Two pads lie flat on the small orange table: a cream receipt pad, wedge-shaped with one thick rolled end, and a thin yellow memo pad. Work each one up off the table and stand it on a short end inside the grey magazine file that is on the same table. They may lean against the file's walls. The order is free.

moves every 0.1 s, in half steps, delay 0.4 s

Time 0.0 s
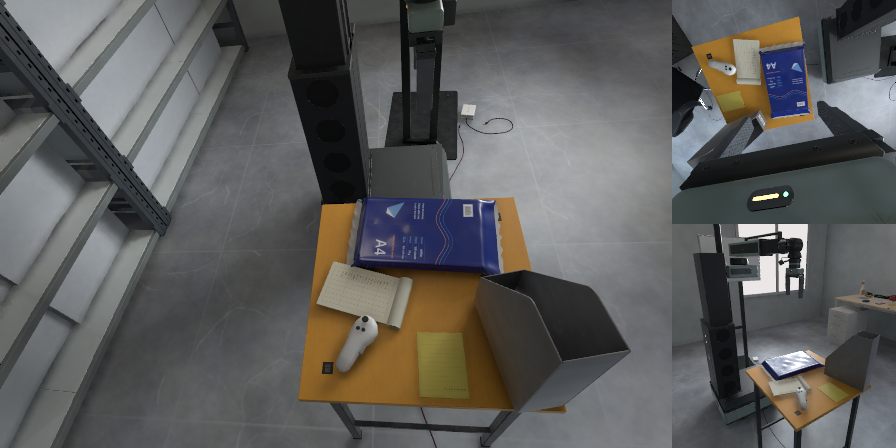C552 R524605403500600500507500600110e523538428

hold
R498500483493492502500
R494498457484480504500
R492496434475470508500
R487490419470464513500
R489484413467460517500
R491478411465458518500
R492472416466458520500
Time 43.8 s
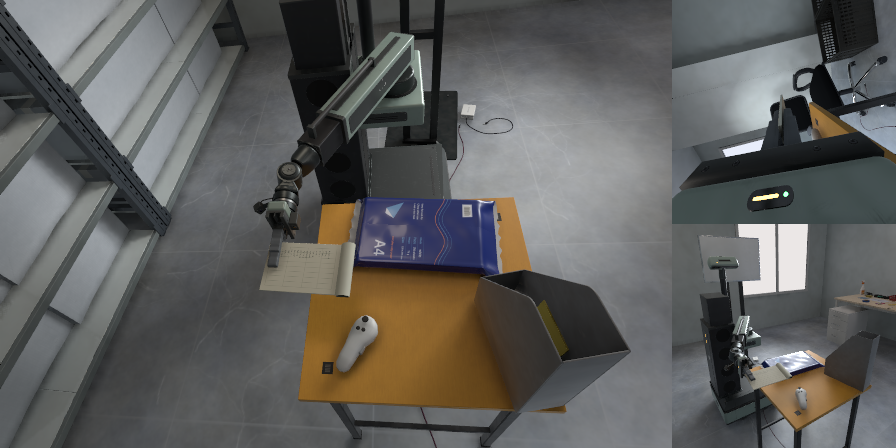C552 R434691372490510401501600510003e454685460

R502452500e500456500
R500450500e500456500
R500450500e498456500
R500448500e500456500
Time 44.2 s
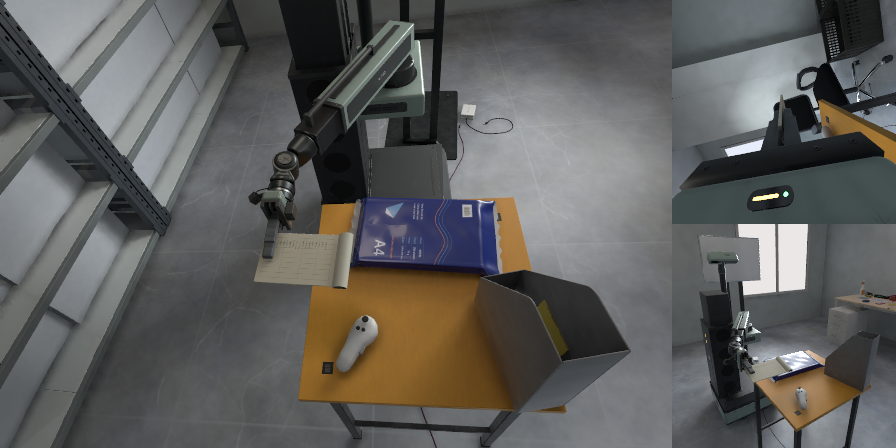C552 R434682372490510401501599510003e454675460

R500448500e500456500
R500450500e500456500
R500450500e500456500
R500450500e500456500
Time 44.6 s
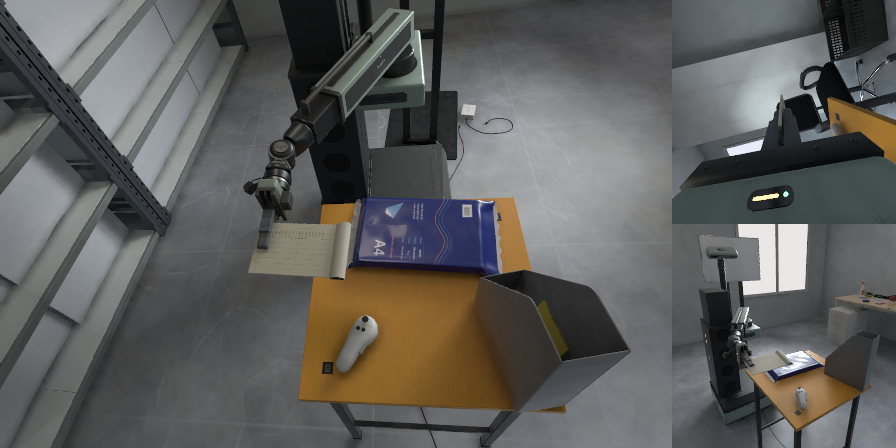C552 R434672372490510401501599510003e454665460

R500452500e500456500
R502450500e500456500
R502448500e500456500
R500448500e500456500
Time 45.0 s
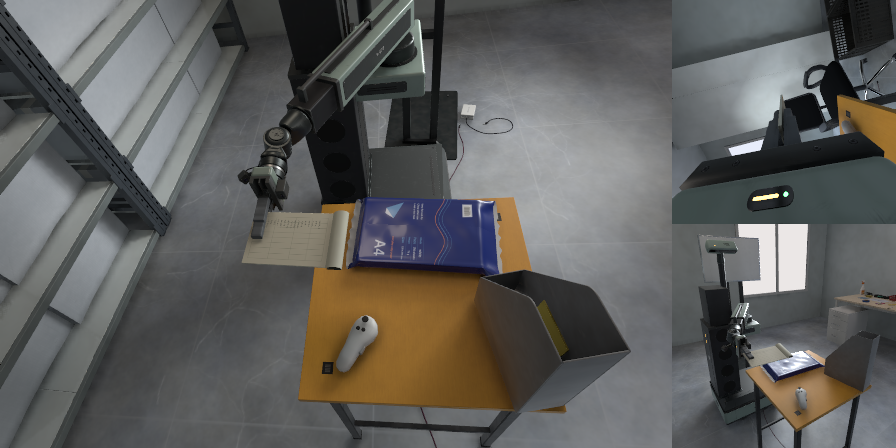C552 R434662372490510401501599510003e454655460

R500452500e498456500
R500452500e500456500
R500452500e500456500
R500450500e500456500
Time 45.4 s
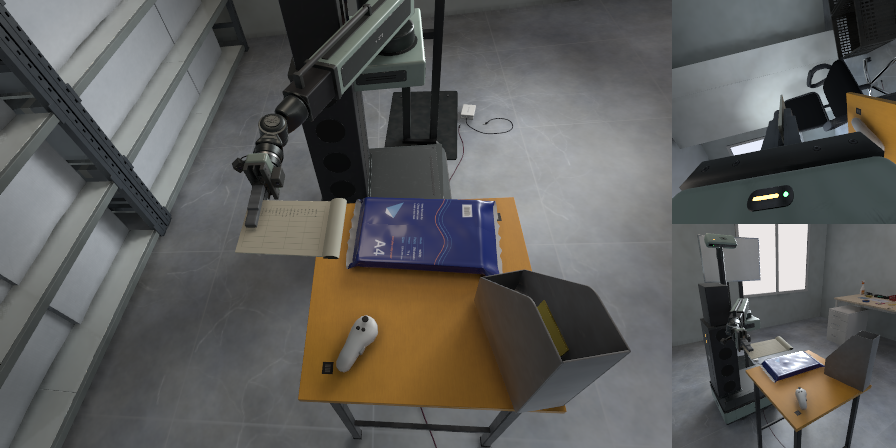C552 R434652372490510401501600510003e454645460

R500450500e500456500
R500456500e500456500
R500462500e500456498
R502470500e500466500
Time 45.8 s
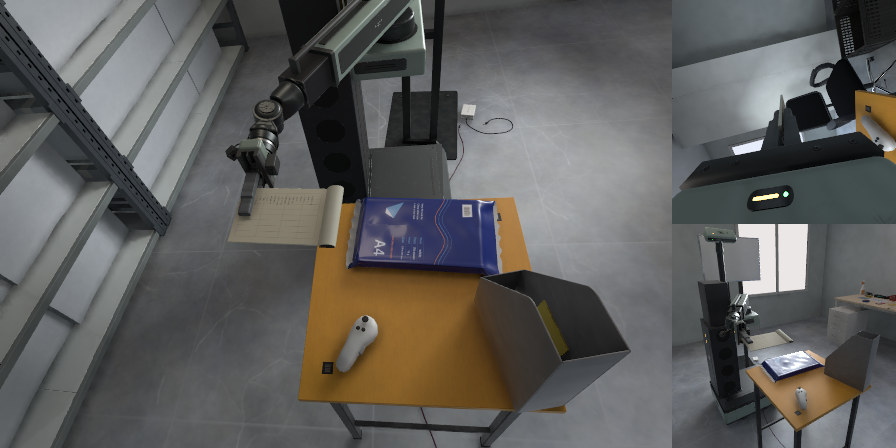C552 R434642372490510401501599510003e454635460

R502480500e500480500
R500488500e500490500
hold
hold
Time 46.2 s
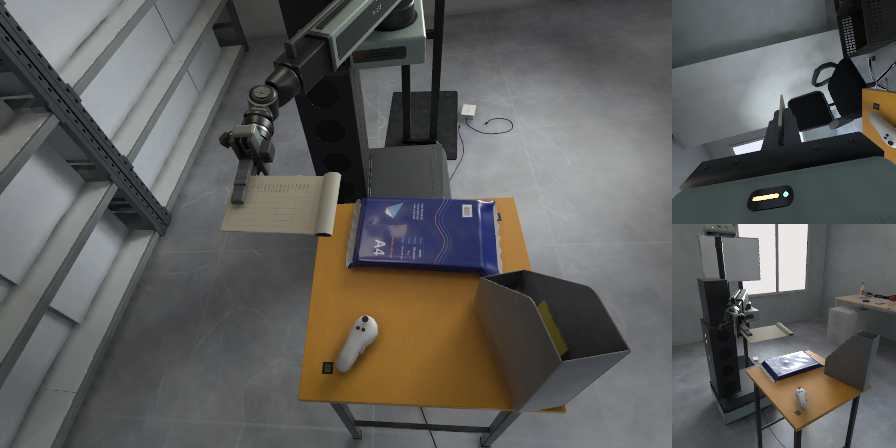C552 R435634372490512401501599512003e454626460

R506502500
R530512497506498508500
R559522494511498515500
R584528492515498522500
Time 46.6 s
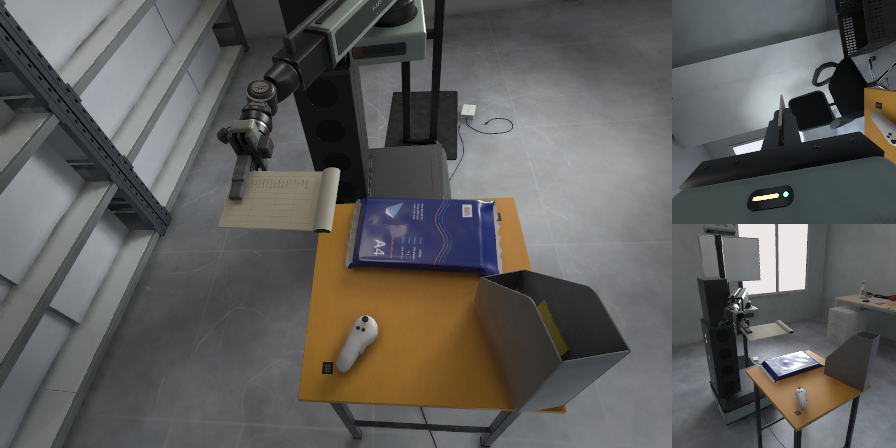C552 R434633372490512401501599512003e454625460

R599530492516496527500
R605528493516494529500
R607524493514492528500
R607518492511490530500
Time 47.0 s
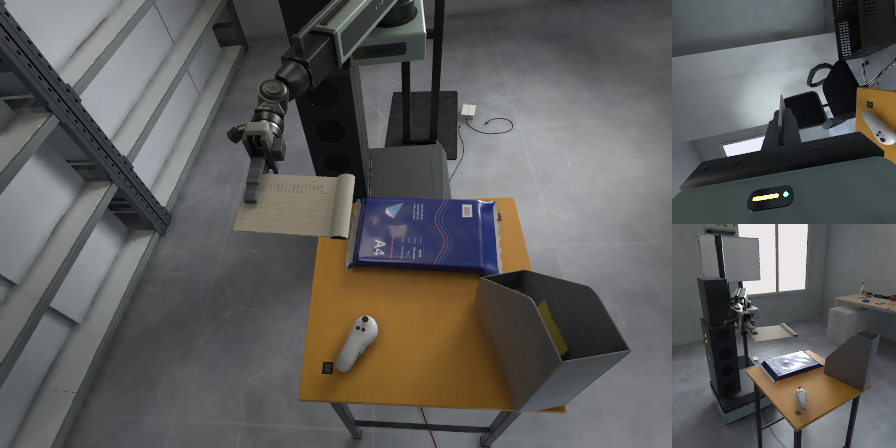C552 R446637371489518402490598519003e464625459

R607512492509490531500
R609508492507488531500
R609504492504488532500
R608502490502486532500
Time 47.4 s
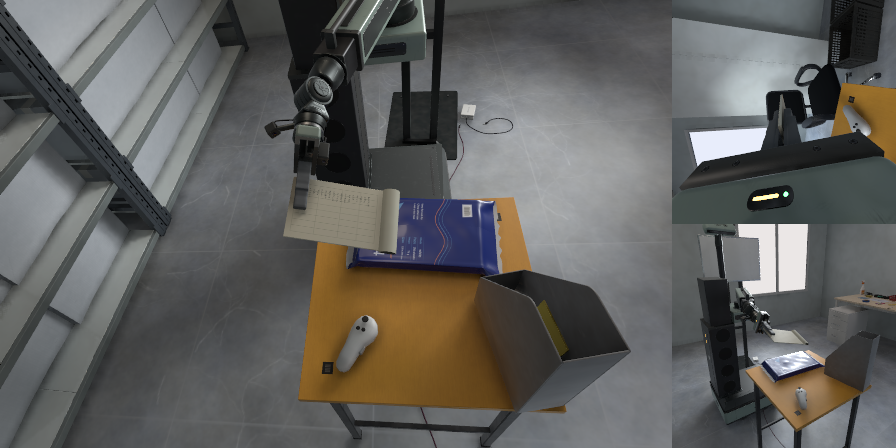C552 R469642369489525404468591527003e484625457

R610498490502486532500
R610494488501486531500
R611492486499486531500
R607490485499486531500
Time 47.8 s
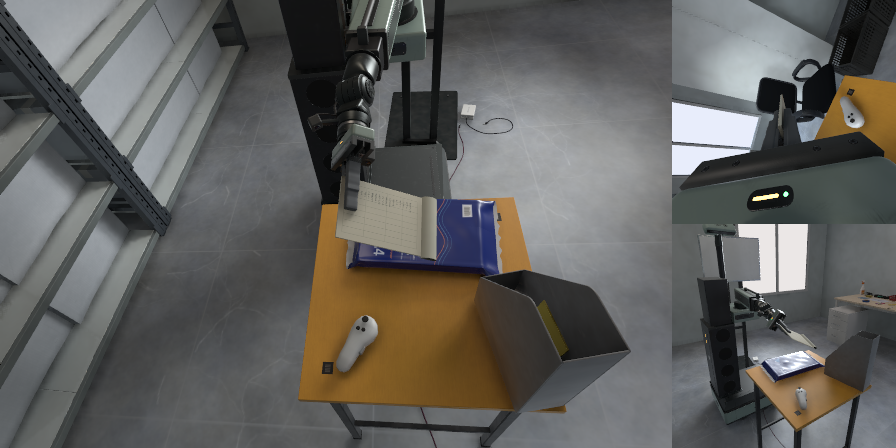C552 R495643367492527404442577526003e502625456

R608488481496484532500
R609486477496486534500
R606484473494486533500
R603482468494488533500
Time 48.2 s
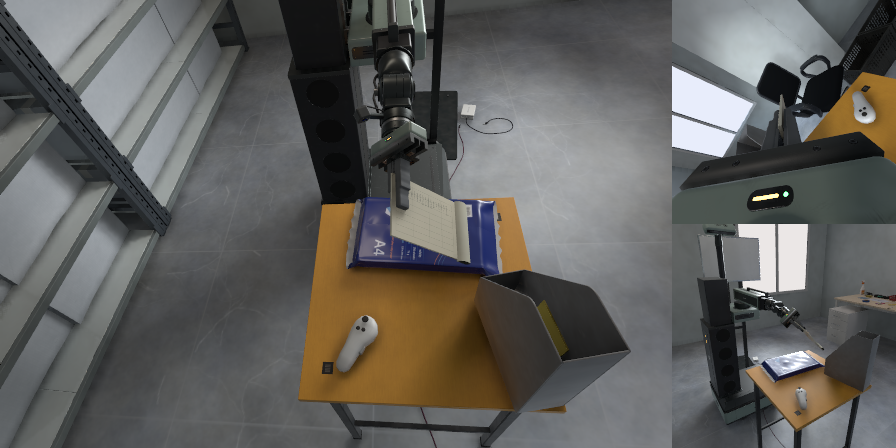C552 R519641364495524403423560519003e520625454

R598478460491488535500
R593474451489490534500
R585470441487492534500
R571466429486496534500
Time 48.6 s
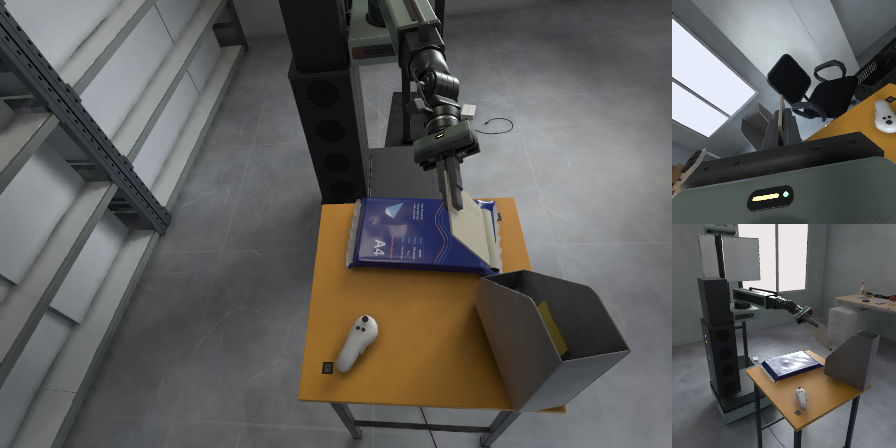C552 R539638359498520402410542511003e537625449

R557464421484498531500
R536468429486500525500
R521474448489500518500
R507484473494500509500
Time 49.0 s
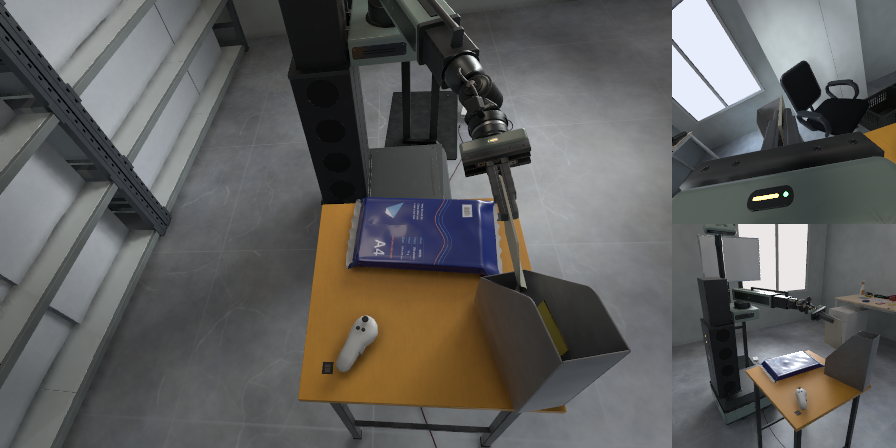C552 R559632344498511401401514503003e552625437

hold
hold
hold
R500500500
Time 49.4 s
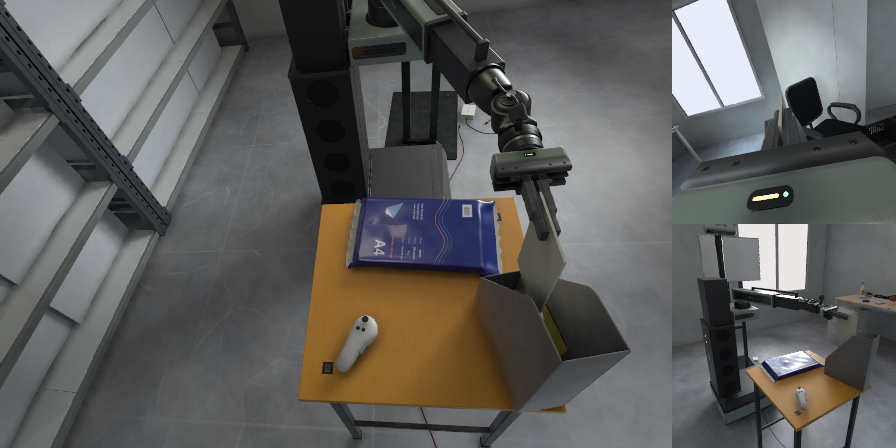C552 R563628334497504400400503503003e558625425

hold
R500498500
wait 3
R500504500e502506500
R500516500e502516500
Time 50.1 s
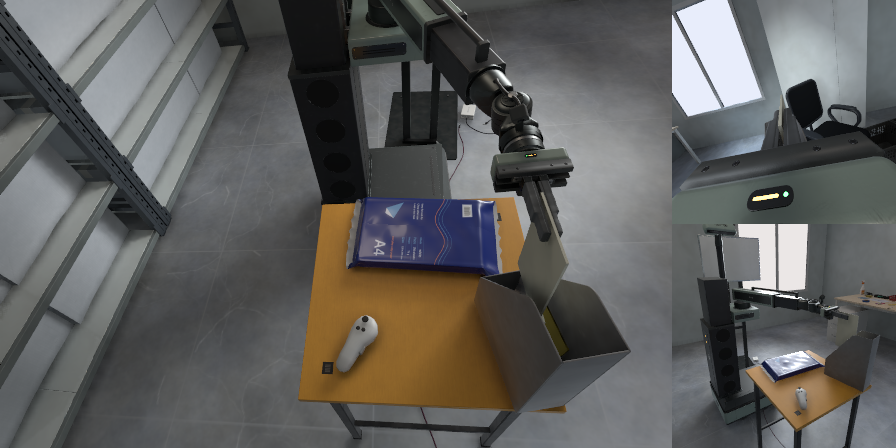C552 R563628334497504400400503503003e558625425

R500528500e502530500
R500538500e502538500
R500548500e502542500
R500554500e502544500
R500552500e502544500
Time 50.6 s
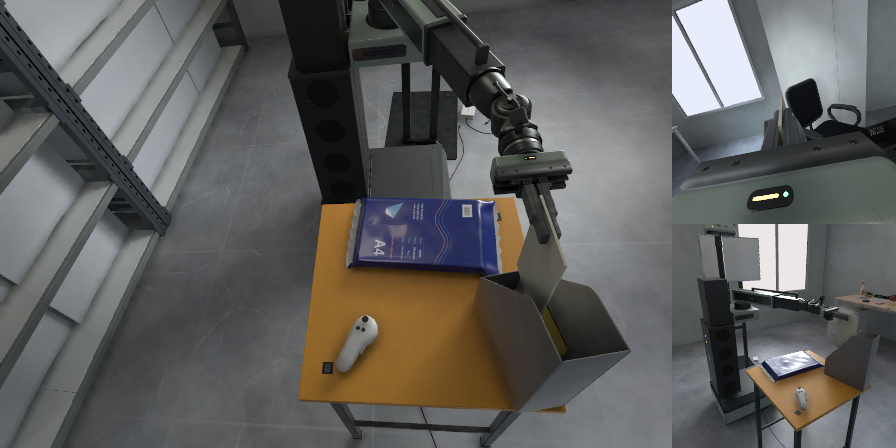C552 R563631334497504400400503503003e558628425

R500550500498500501500e502544500
R500550500e502544500
R500548500e500544500
R500546500e500544500
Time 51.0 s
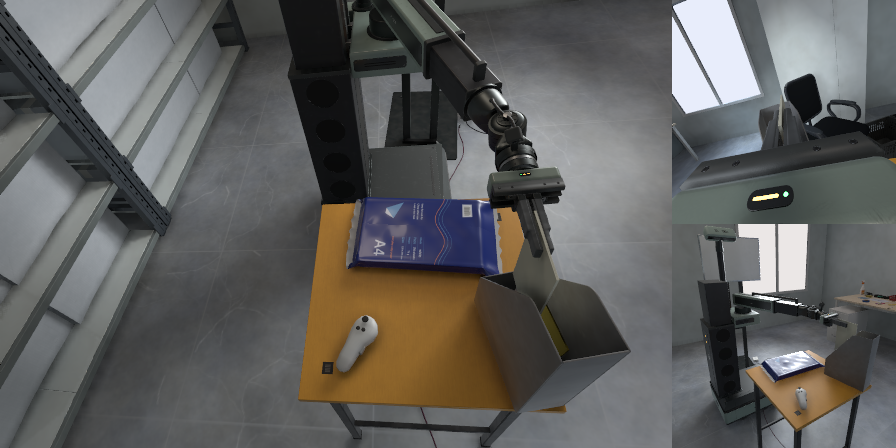C552 R563643334497505400400503503003e558638425

R500550500e500544500
R500548500e500544500
R500548500e500544500
R500548500e500544500
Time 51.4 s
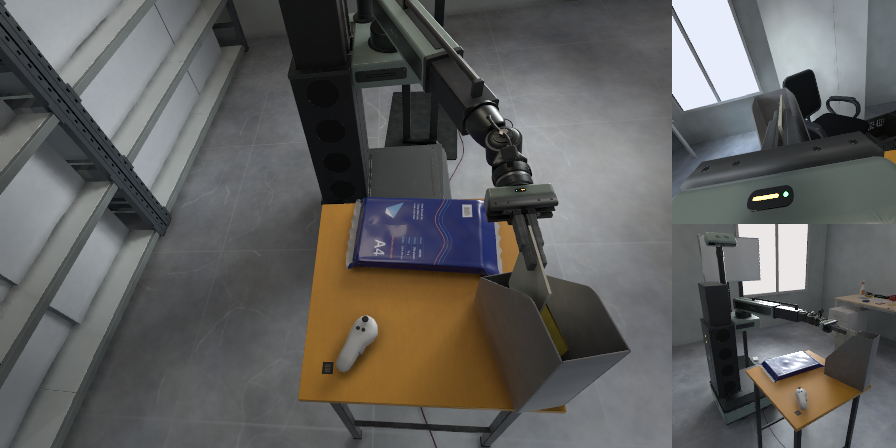C552 R563653334497505400400503503003e558648425

R500548500e502544500
R500548500e502544500
R500548500e502544500
R500542500e500544500
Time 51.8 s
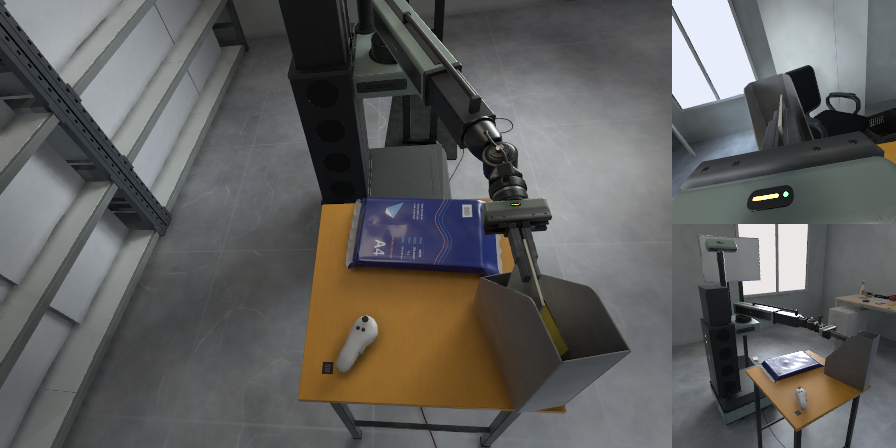C552 R563661334497505400400503503003e558658425

R500532502e500540502
R500518502e500526502
R500506500
hold
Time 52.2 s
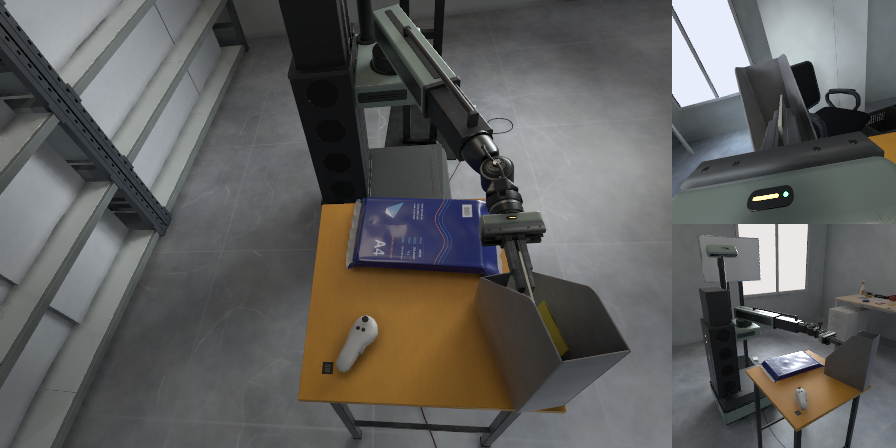C552 R563671334497505400400503503003e558668425

hold
hold
R500500500500500500516
hold
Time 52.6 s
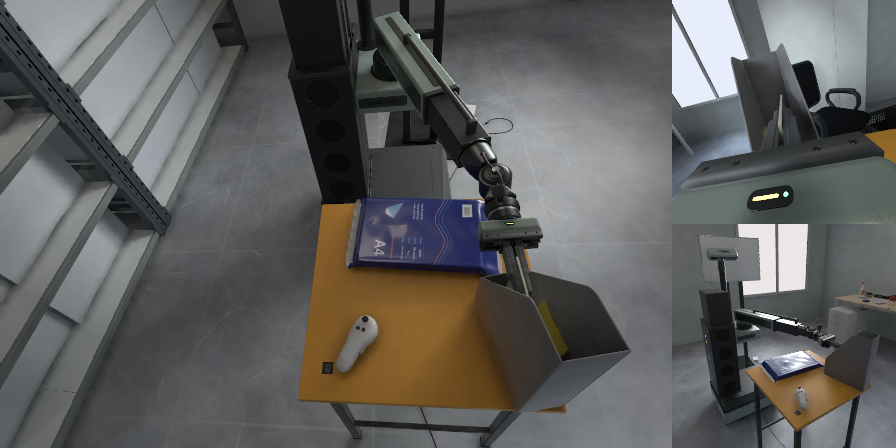C552 R563674334497504400400503503003e558671425

hold
hold
hold
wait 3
R500498500
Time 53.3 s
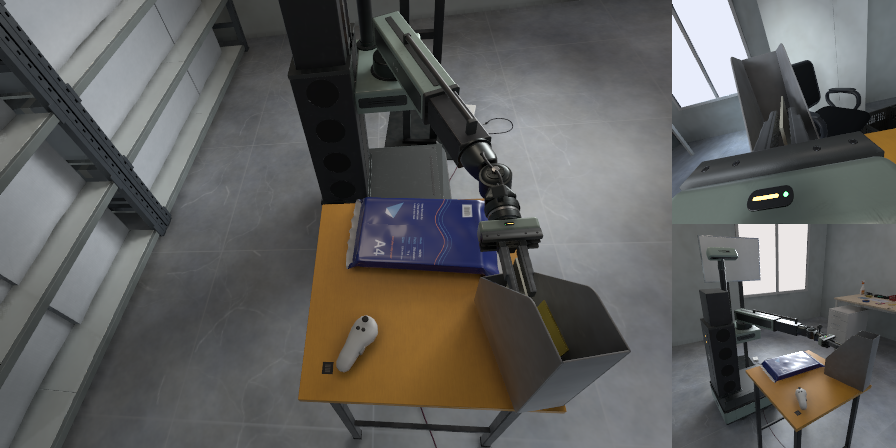C552 R563674334497504400400503503019e558671425

R500492500e502494500
R500480500e502482500
R500468500e502468500
R500458500e502460500
R500448500e502456500
R500440500e502456500
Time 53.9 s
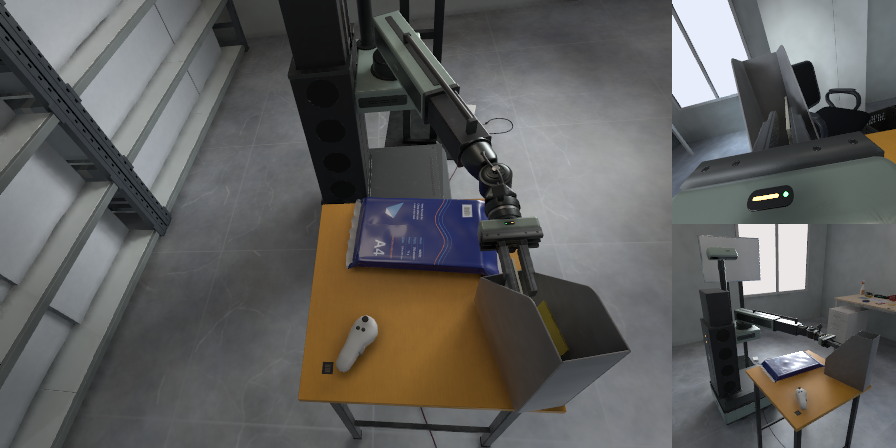C552 R563671334497504400400503503019e558669425

R500442500e500456500
R500448500e500456500
R500450500e500456500
R500450500e502456500
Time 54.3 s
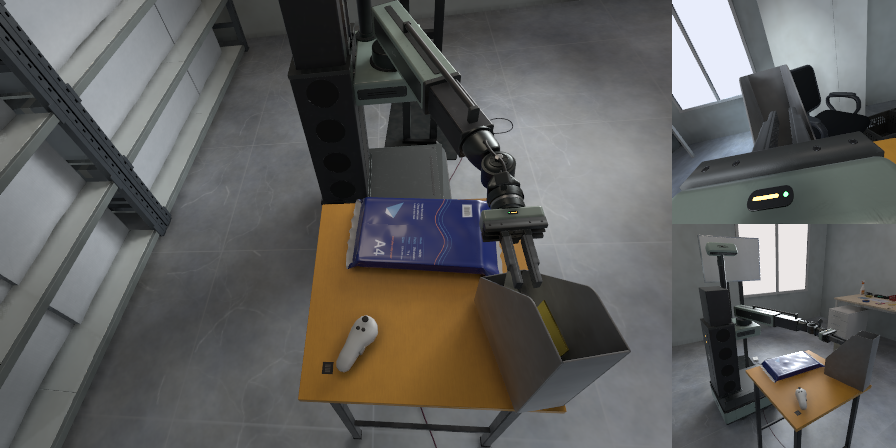C552 R563661334497503400400503503019e558660425

R500450500e502456500
R500450500e502456500
R500452500e500456500
R500452500e500456500
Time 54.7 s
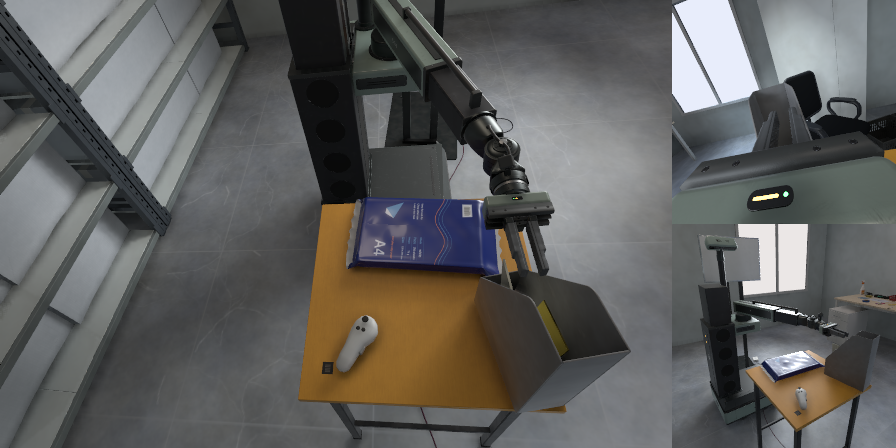C552 R563650334497502400400503503019e558649425

R500448500e500456500
R500448500e502456500
R500450500e502456500
R500454500e500456500
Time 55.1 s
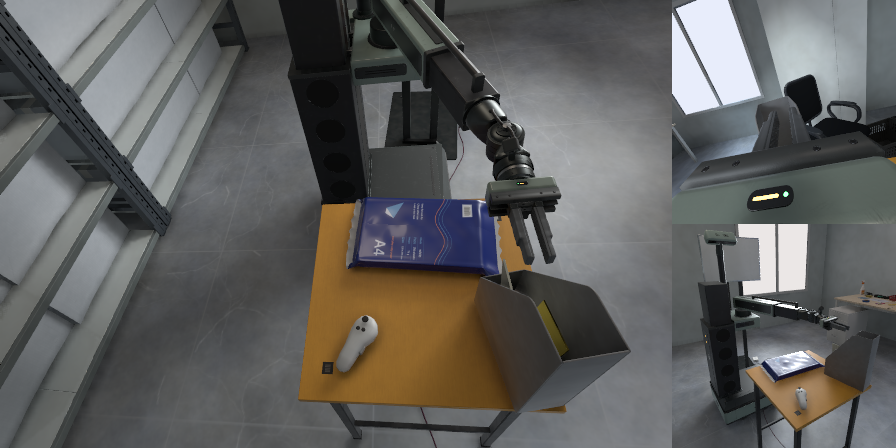C552 R563641334497503400400503503019e558639425

R500460500e500456500
R500472500e500464500
R500486500e500484500
hold
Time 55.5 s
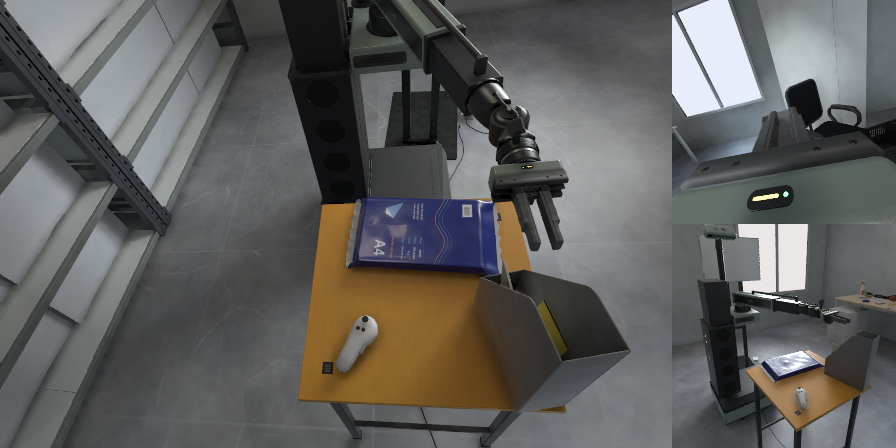C552 R563631334497503400400503503019e558630425

hold
R500500500500500500540
R500498500500500500540
R500498500500500500540
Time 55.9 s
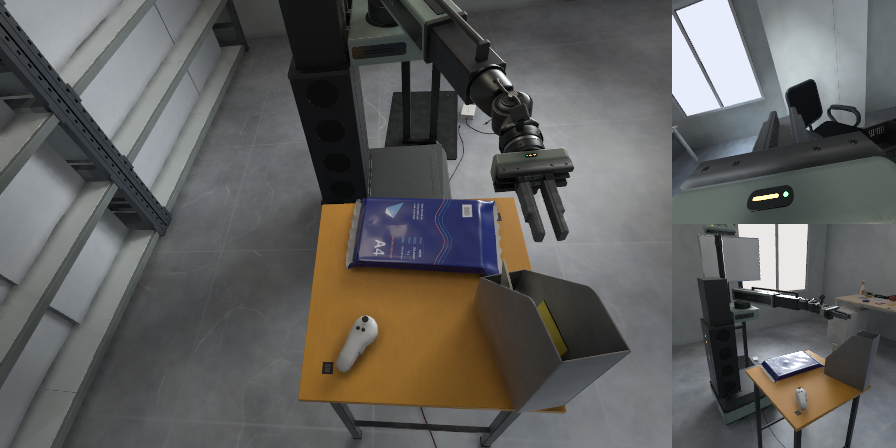C552 R563628334497504400400503503019e558625425

R500500500500500500540
R500500500500500500540
R500500500500500500540
R500500500500500500540
R500500500500500500540
R500498500500500500540
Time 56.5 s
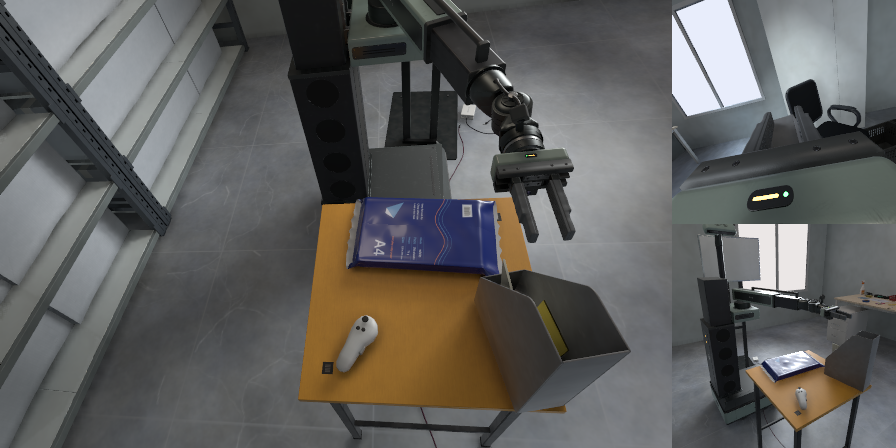C552 R563628334497504400400503503059e558625425

R500498500500500500512
hold
hold
hold
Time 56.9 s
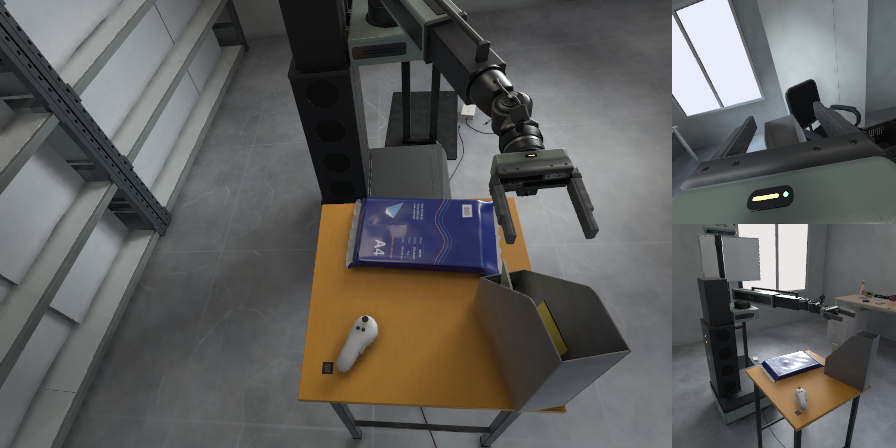C552 R563627334497504400400503503099e558625425

hold
hold
hold
hold
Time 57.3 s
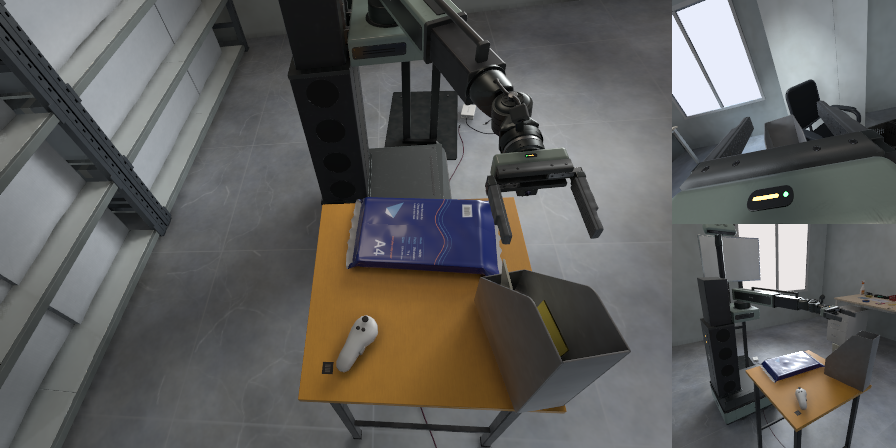C552 R563627334497504400400503503110e558625425

hold
hold
hold
hold
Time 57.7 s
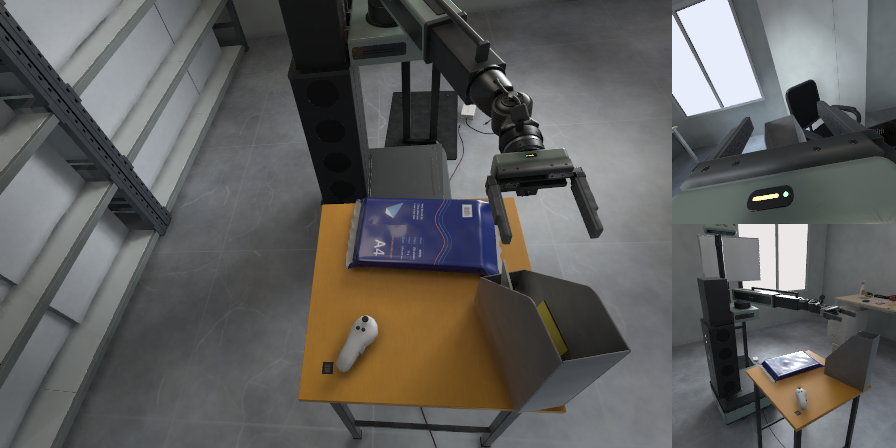C552 R563627334497504400400503503110e558625425

hold
hold
hold
hold
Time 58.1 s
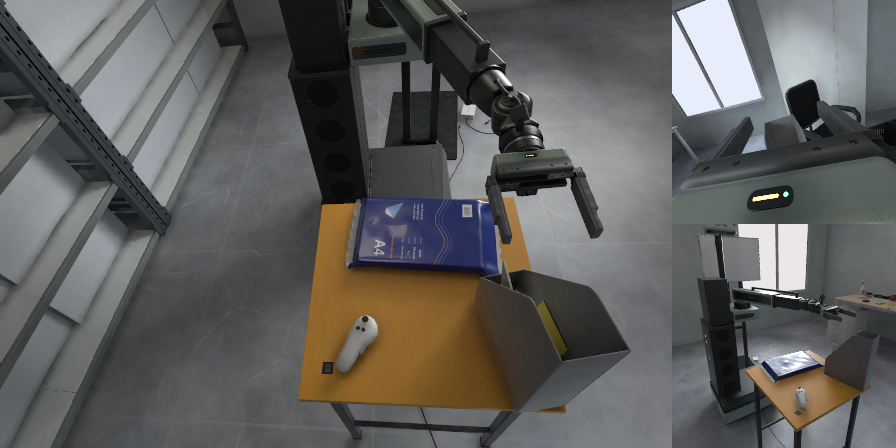C552 R563627334497504400400503503110e558625425

done
